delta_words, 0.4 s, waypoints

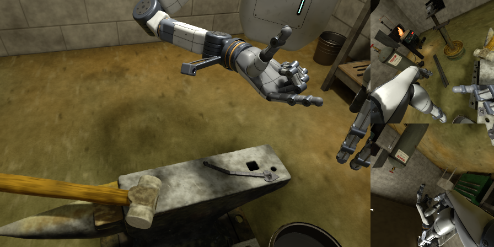R 193 224 352, 33 -74 -58, 50 66 -55, 72, tips 15 -12 123, 15 105 124, 6 44 74, -10 40 66, -22 39 60. L 260 266 264, 0 100 0, 47 0 88, 96, tips 15 12 123, 24 -105 124, 6 -106 125, -10 -41 66, -22 -39 60. Camera 539, 4 71 70, 100 -6 0

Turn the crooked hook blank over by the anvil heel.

R left 39 down 55 near 49 tipaway 33 cw 6 tipright 48 close 1t500500500i500500500m500500500r500500501l500501500 L right 0t500500500i499500500m500500500r500500500l500500500
